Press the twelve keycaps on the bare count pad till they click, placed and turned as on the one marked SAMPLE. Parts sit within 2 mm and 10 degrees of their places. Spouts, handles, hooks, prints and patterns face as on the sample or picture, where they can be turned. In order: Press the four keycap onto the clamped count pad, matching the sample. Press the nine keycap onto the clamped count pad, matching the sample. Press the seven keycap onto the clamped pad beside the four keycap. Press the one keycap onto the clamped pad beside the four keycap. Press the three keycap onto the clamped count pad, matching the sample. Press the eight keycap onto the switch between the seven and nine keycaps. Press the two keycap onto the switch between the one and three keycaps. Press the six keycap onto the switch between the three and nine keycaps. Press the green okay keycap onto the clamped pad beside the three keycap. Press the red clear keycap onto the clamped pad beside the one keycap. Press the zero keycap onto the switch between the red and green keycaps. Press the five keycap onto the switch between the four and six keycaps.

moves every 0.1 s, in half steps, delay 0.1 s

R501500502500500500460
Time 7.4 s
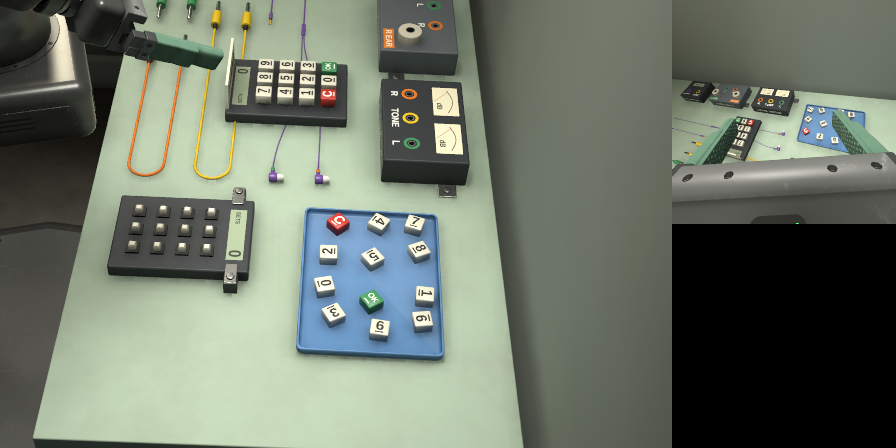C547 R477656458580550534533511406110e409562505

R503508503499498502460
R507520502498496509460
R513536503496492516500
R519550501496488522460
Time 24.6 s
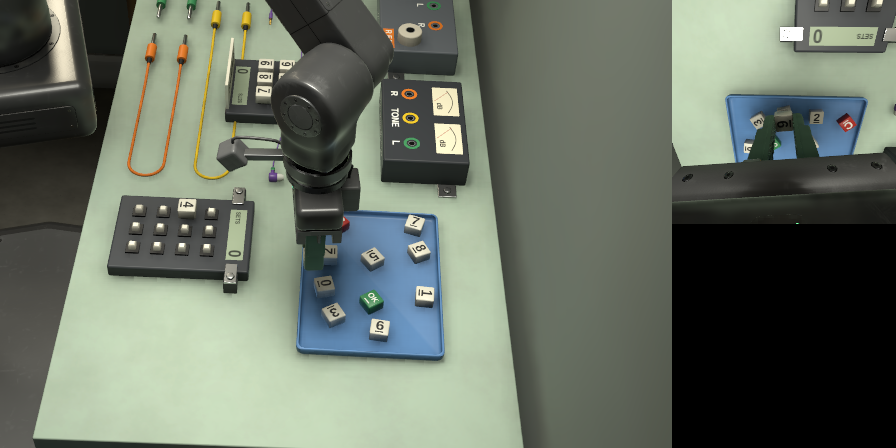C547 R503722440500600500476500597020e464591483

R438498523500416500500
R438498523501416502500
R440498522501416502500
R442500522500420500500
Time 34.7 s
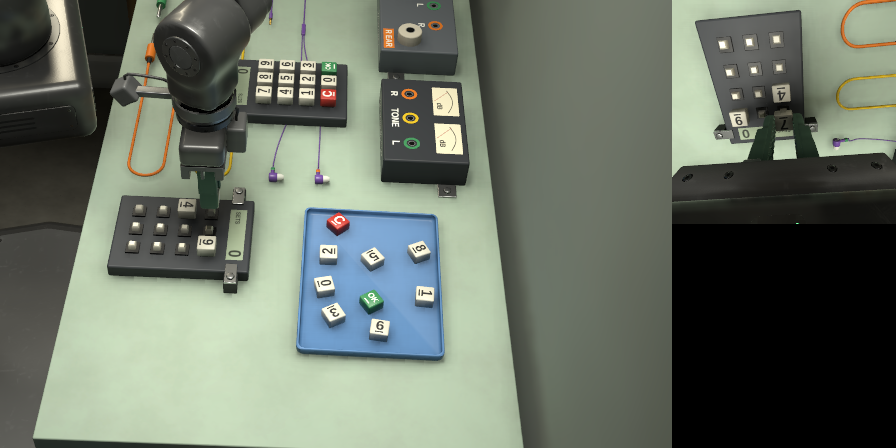C547 R475726465500600501501499600020e457581493

R501500502
hold
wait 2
R498504501
R498510501
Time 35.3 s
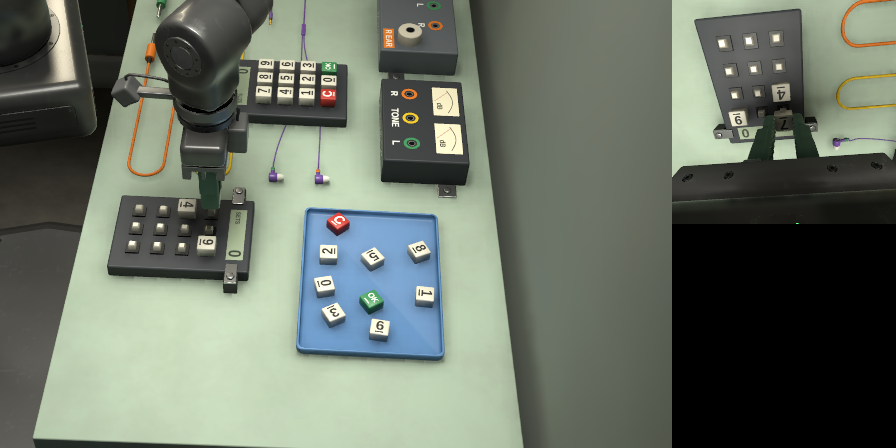C547 R476726465500600501501499600020e457581493

R499512502
R499512502
R499512502
R498512501
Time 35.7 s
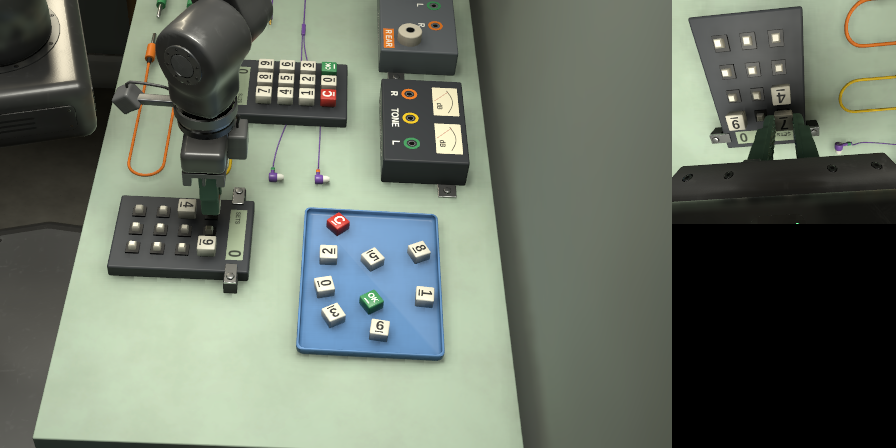C547 R476729465500600501501499600020e460583491

R498514501
R499516502
R501518502
R499524502
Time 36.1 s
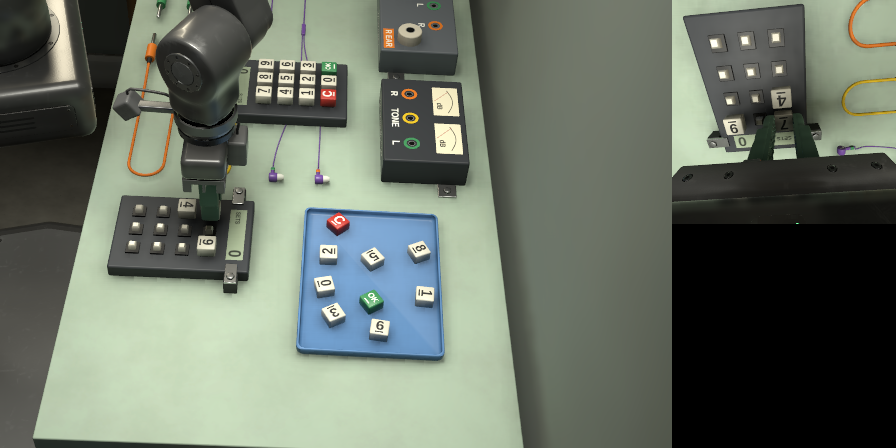C547 R475731465500600500501500600020e461585490

R499526502
hold
R499526502501500502500
hold
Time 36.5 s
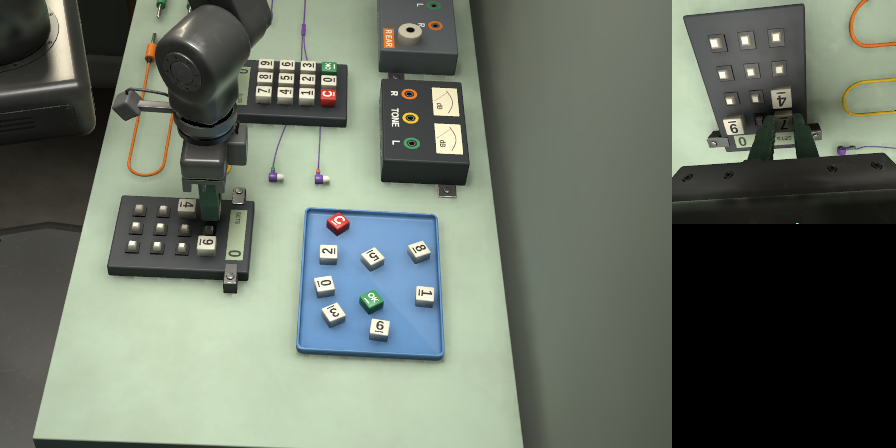C547 R475731464501600500501500600020e461585491

hold
R499512502
R499500502501500502510
R499498502500500500506
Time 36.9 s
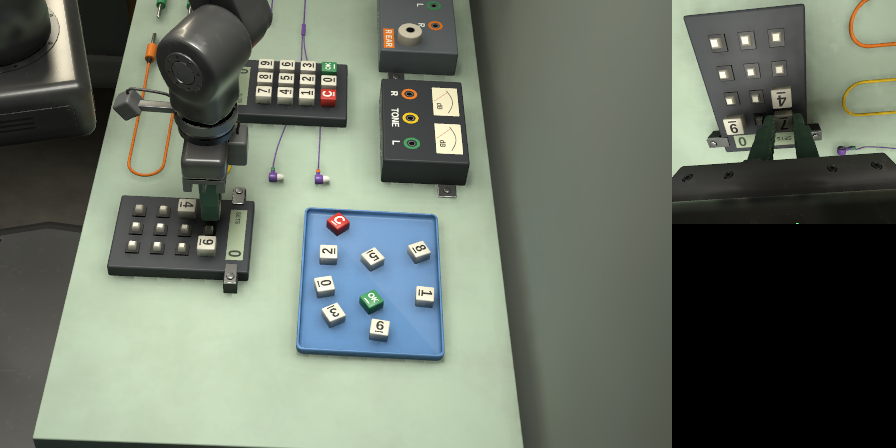C547 R475731464500600500501500600020e461585491

hold
hold
R501496502
R501484502
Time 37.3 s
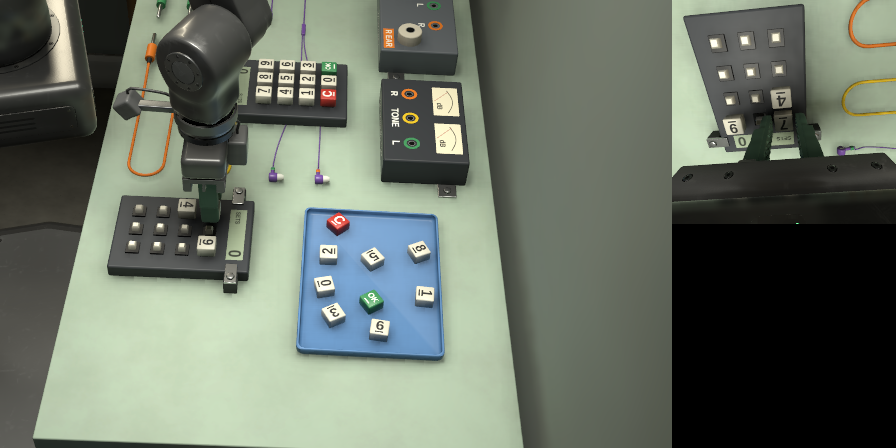C547 R476731465500600500501500600026e461584491

R500472500
R506462498
R519460493500502500500
R539472483500502500503
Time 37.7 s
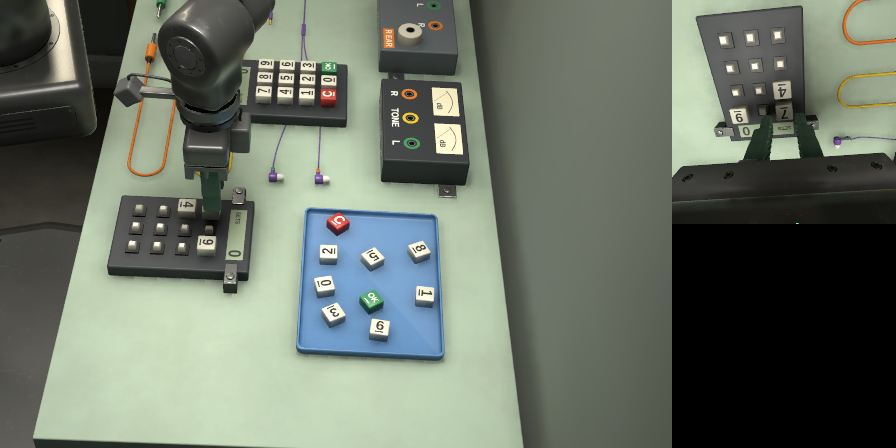C547 R478724464500600500501500600026e456580494

R560488476500502500500
R582498466501504502500
R601500459500504500500
R617500450500504500500
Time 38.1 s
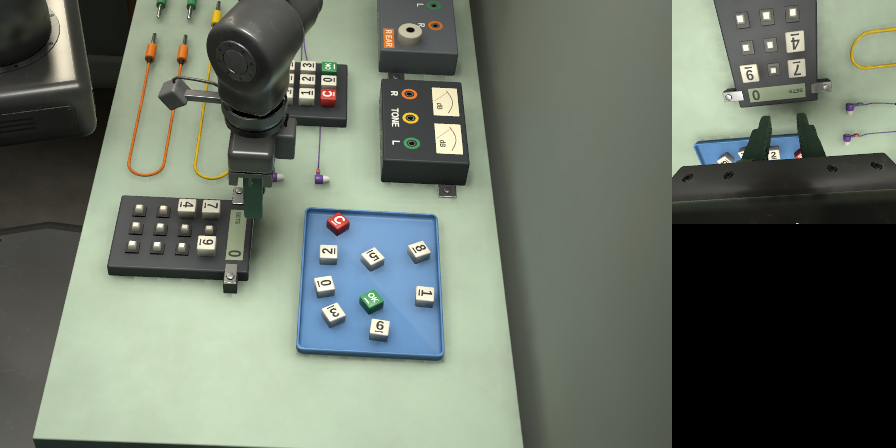C547 R495722456500600500504500600029e462585492

R625500448500506500500
R621502449
R612506454499504498500
R599512459499504498500
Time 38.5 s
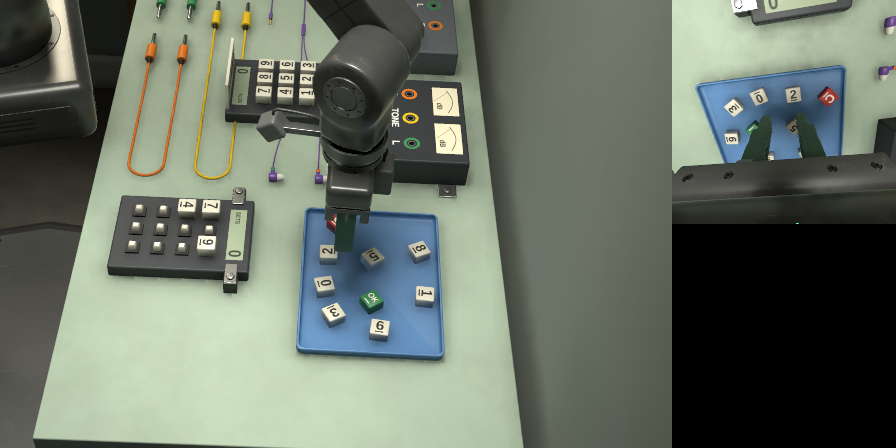C547 R521723445499600501507499600029e473597487

R584516465499504498500
R567520472
R550520478499502498500
R531516485
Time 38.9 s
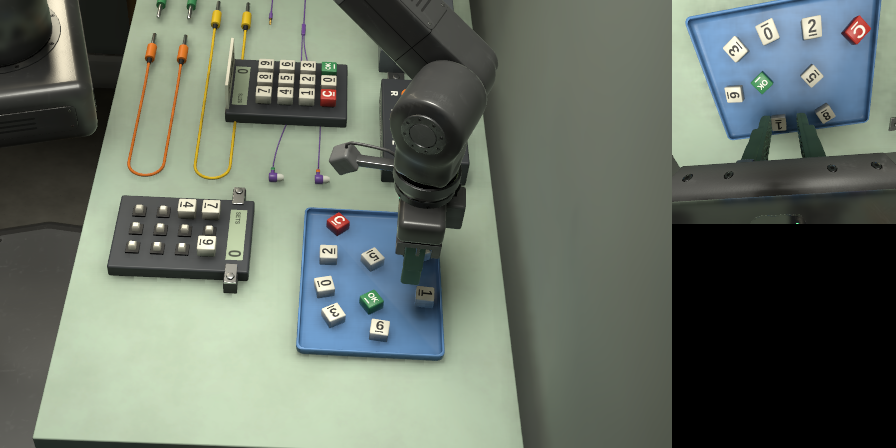C547 R536727439499600501510499600029e482609483

R518510491
R507504496
hold
hold
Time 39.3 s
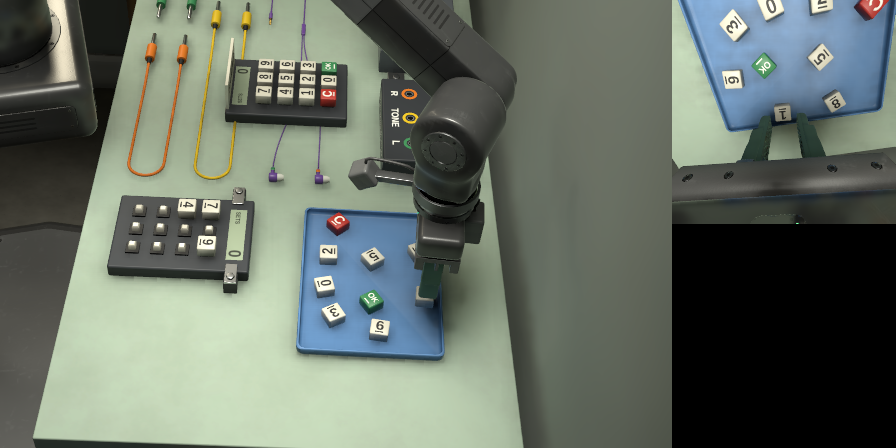C547 R539729437500600501510499600029e484611483

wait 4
R496496501
hold
hold
hold
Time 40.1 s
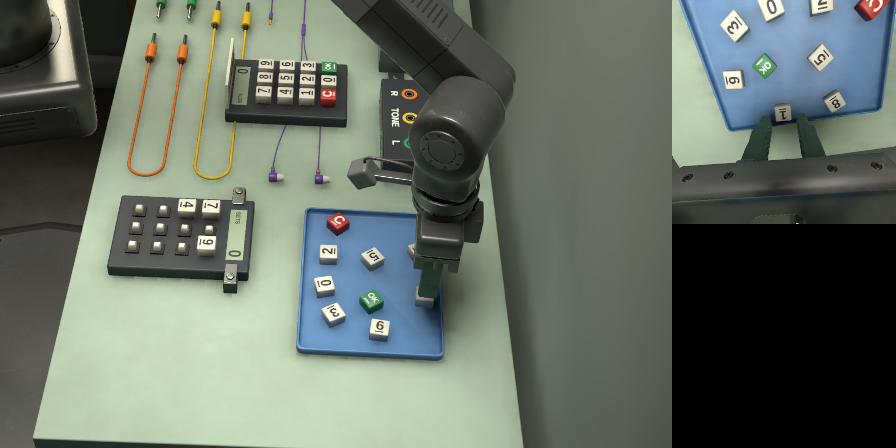C547 R539729437500600501510499600029e483611483

R498512501
R498522501
R498526501
R498520501
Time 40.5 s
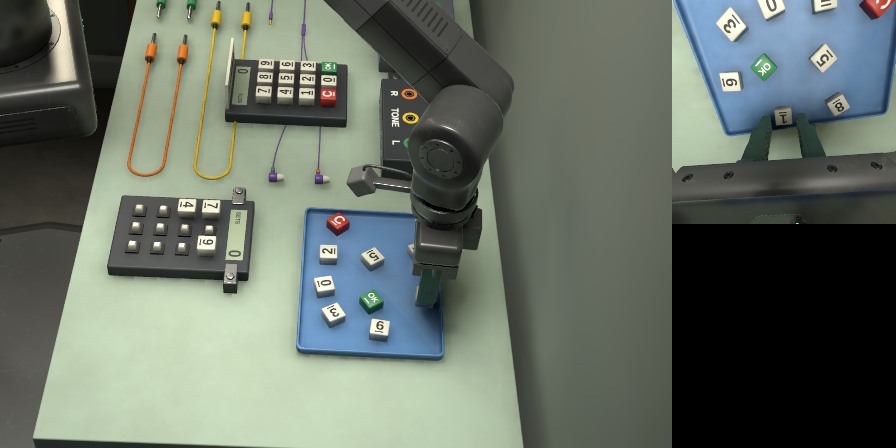C547 R539733437500600501510499600029e485613482

R498514501
R498506501
hold
hold
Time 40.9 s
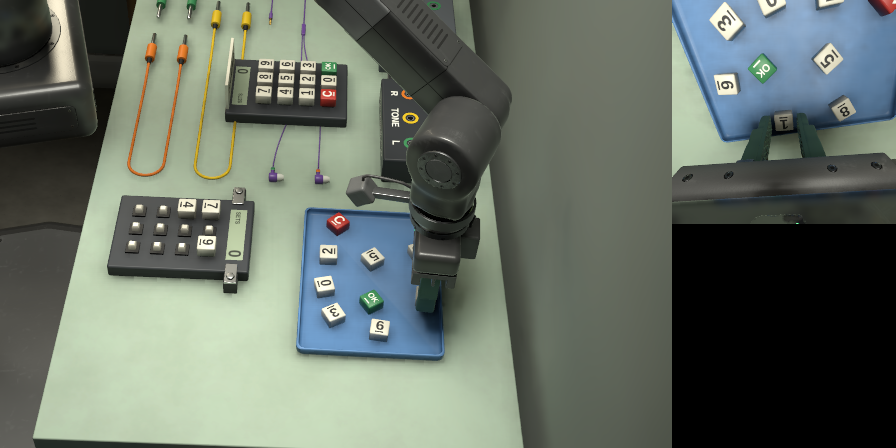C547 R539735437500600501510499600029e485615481

R498498501500500500471
hold
hold
hold
hold
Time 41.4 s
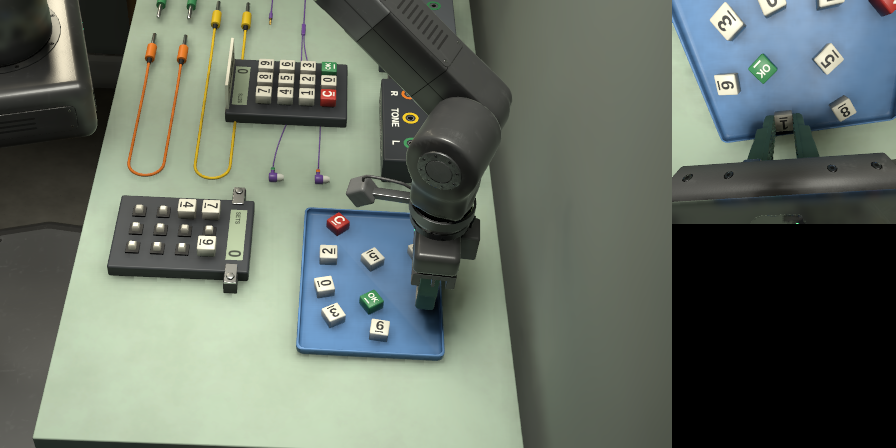C547 R539735437500600501510499600020e485615481

hold
R499482502
R497466503
R487450506
R475446509
R457454516
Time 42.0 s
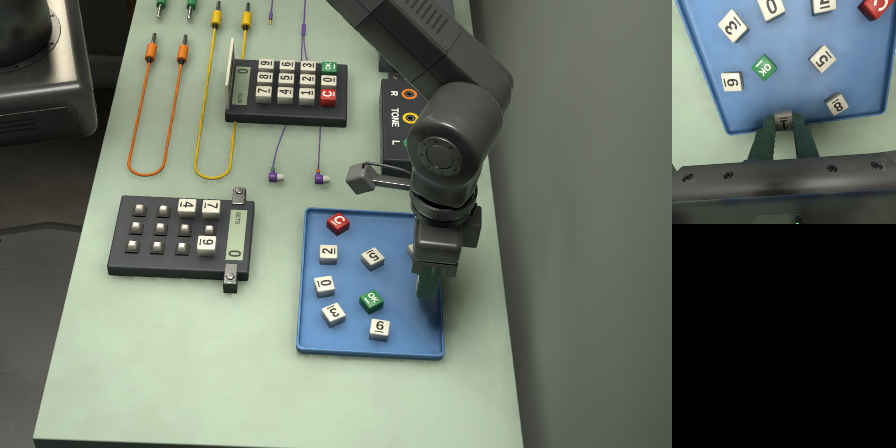C547 R538728438500600501510499600020e481608483

R438470523500498500500
R415484531
R396492538500496500500
R379498543
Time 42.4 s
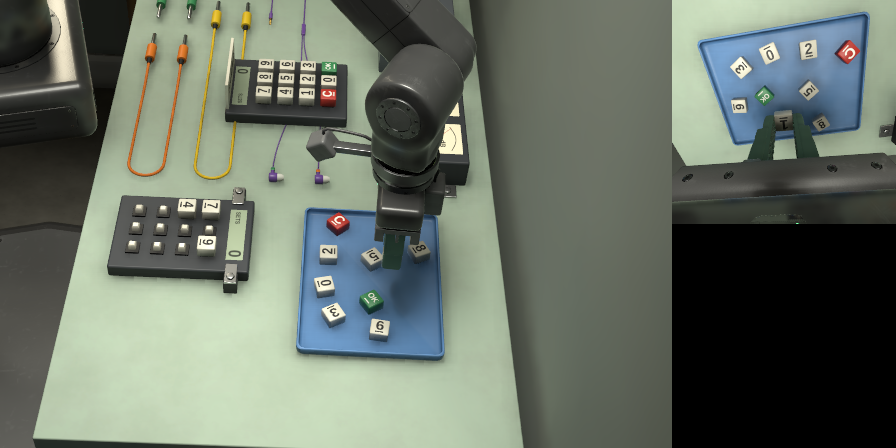C547 R523722443500600500509500600020e472596486

R369498545501496502500
R366498548501496502500
R368498548500496500500
R374500546500496500500
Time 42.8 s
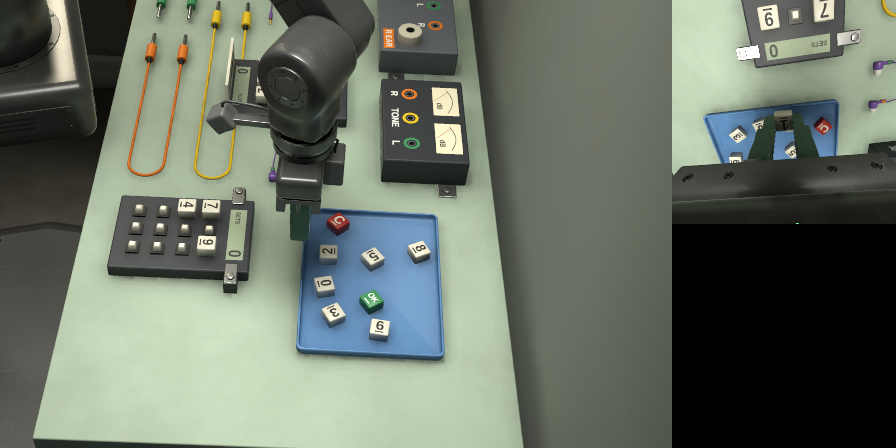C547 R495722453500600500505499600020e460584490

R383502542501496502500
R398506538501496502500
R413510532
R430512525498498501500
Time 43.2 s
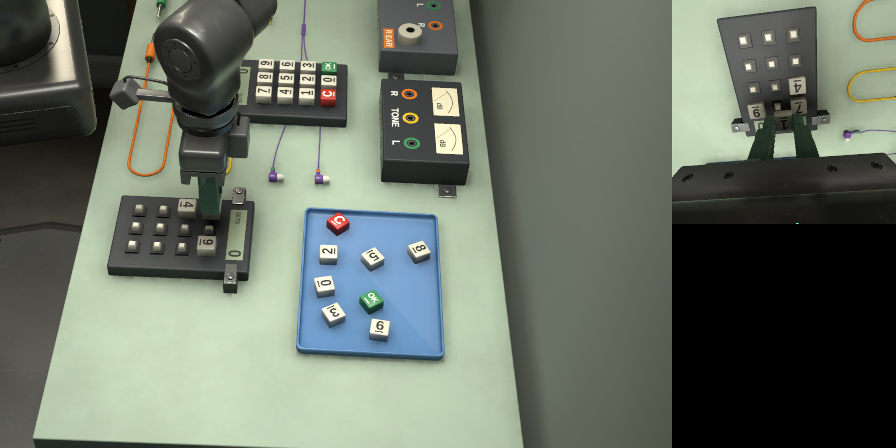C547 R472723461500600501503499600020e452579491

R446512521
R465508516500498500500
R480506510
R489502505
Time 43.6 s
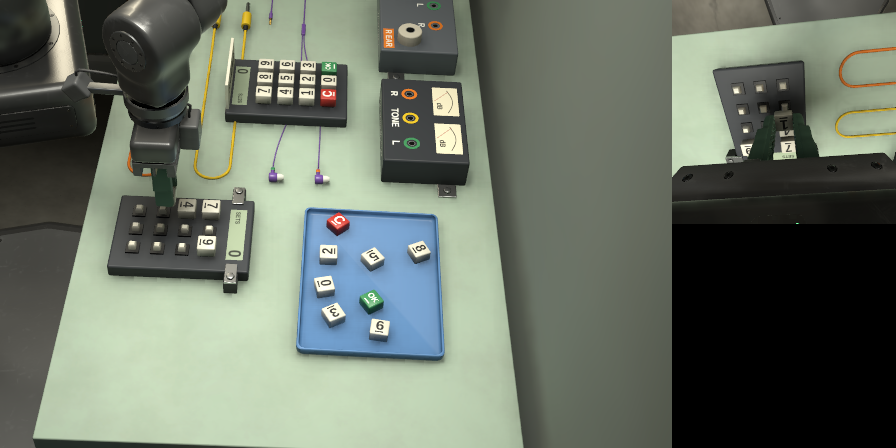C547 R461725465500600500501500600020e451579491

R496500501
hold
hold
hold
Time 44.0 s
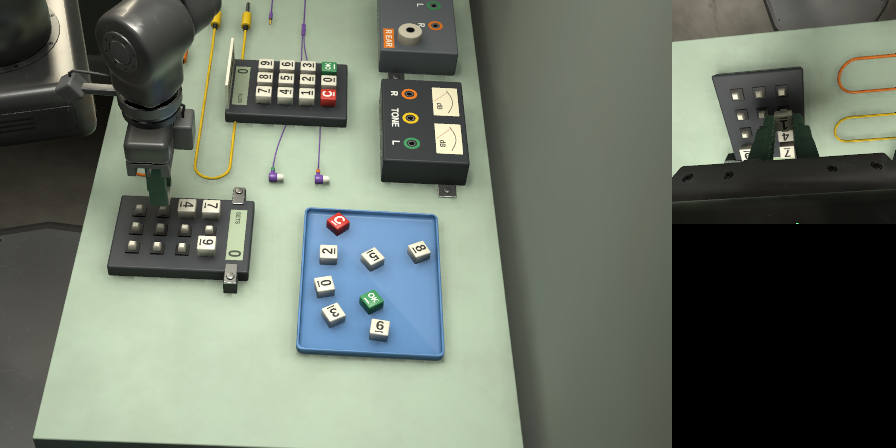C547 R461726465500600500501500600020e451579490

hold
R501500502
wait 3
R499506502
R499512502
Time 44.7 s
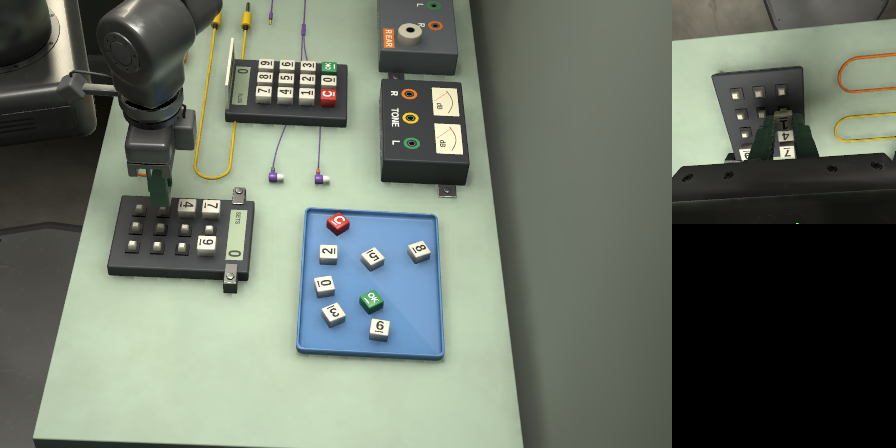C547 R461726465500600500501500600020e452579490

R499512502
R500510500
R500510500
R499512502
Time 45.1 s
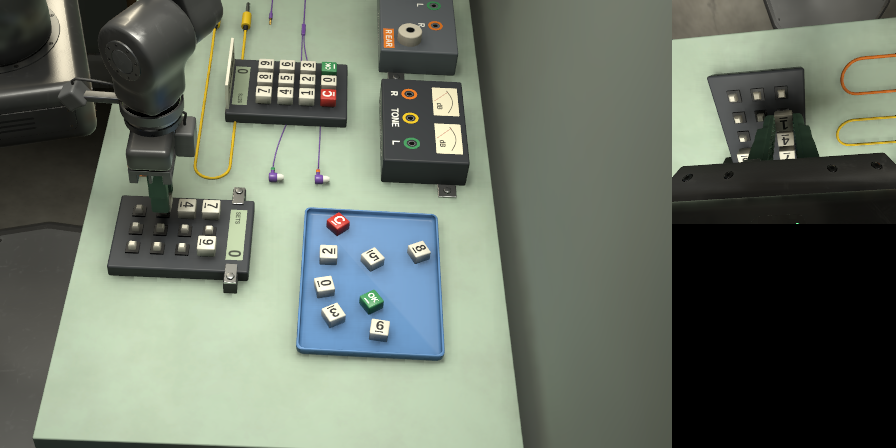C547 R461729465500600500501500600020e454581488

R499516502
R499518502
R499518502
R499524502
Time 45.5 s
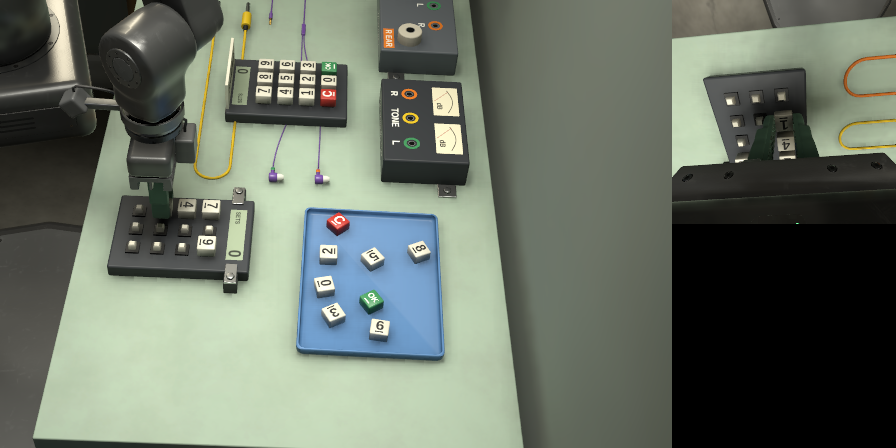C547 R461731465501600500501500600020e456583487

R499526502
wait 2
R499512502
R499502502501500502510
R499498502501500502506
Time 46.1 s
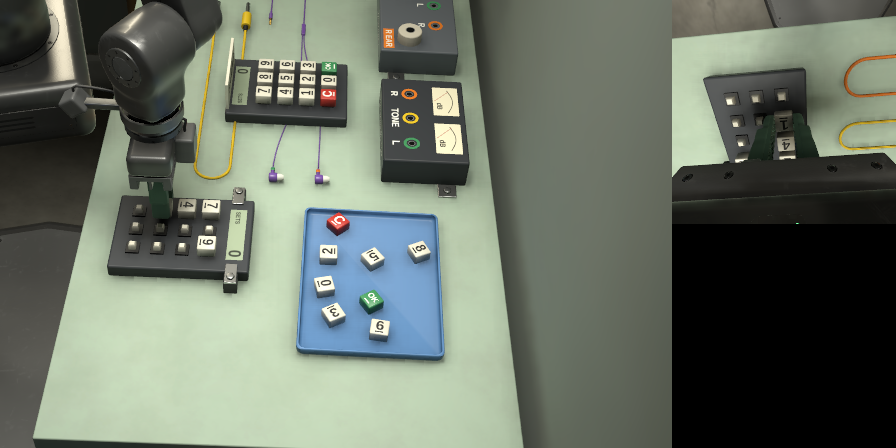C547 R461731465500600500501500600020e456583487

hold
hold
hold
hold
